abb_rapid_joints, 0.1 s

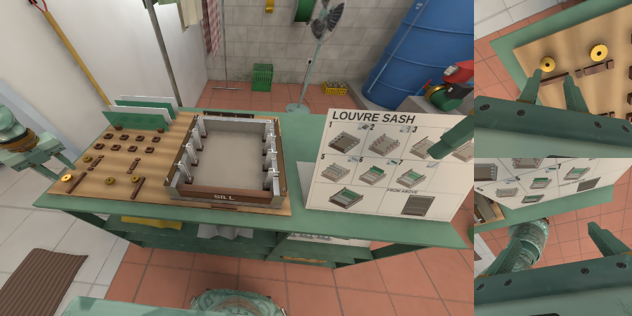R joints 157 73 -117 117 164 -134 93, 401 -363 1058, -1 -1 -100, -1 -100 1, 110. L joints 112 84 -111 79 122 -93 80, 443 604 822, -1 -1 -100, 84 -54 0, 37. Torso joints 217. Base. Head 5 50. Camera 197 8 1246, 64 6 -77, 9 -100 0
T_ROB_R: MoveAbsJ [157.5,72.9,-117.5,116.9,163.7,-133.6,93.4], vmax, fine, tool0;
T_ROB_R: g_MoveTo 110.0;
T_ROB_L: MoveAbsJ [111.6,83.6,-111.0,78.6,121.7,-92.8,79.6], vmax, fine, tool0;
T_ROB_L: g_MoveTo 37.3;
Set_torso [217.3];
Set_base [0.0,0.0,0.0];
Set_head [5.4,49.9];

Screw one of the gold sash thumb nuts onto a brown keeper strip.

T_ROB_L: MoveAbsJ [110.9,83.9,-110.8,76.3,121.5,-92.3,78.9], vmax, fine, tool0;
